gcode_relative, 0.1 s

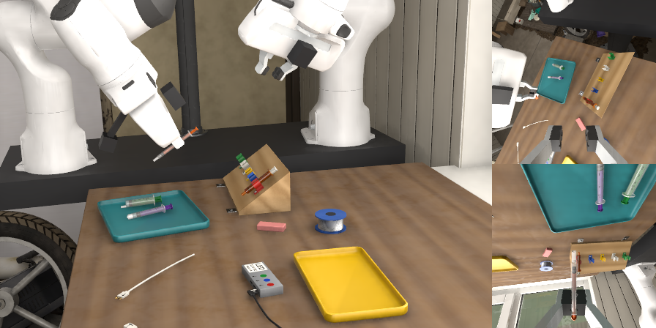R 542 -125 900, -13 55 -83, -99 -3 13, 5. L 520 54 1003, -35 -48 -80, -39 85 -35, 26. Camera 1642 -246 1162, -94 21 -27, 22 97 -3

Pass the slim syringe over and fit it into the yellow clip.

T1 G91 G1 X0.1 Y5.6 Z7.4 A3.7 B-1.4 C-0.9 S0.0
T2 G91 G1 X3.6 Y-0.8 Z-2.0 A-2.6 B2.6 C1.6 S26.2
